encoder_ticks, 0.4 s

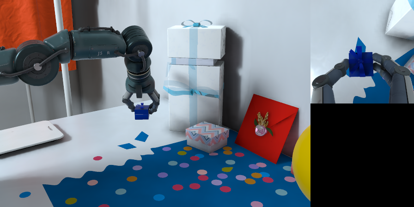R joints -71 79 73 20 27 76 21, 625 161 105, 26 40 -88, 84 -55 -1, 35, tips 0 -27 123, 10 22 123, -10 22 123. Torso joints 591. Camera 201 -658 424, 47 82 -32, 86 -50 -3
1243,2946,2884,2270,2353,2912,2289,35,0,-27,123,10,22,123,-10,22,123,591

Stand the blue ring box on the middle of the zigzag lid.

1372,2835,2875,2277,2311,2834,2461,20,0,-20,121,10,18,122,-10,18,122,590
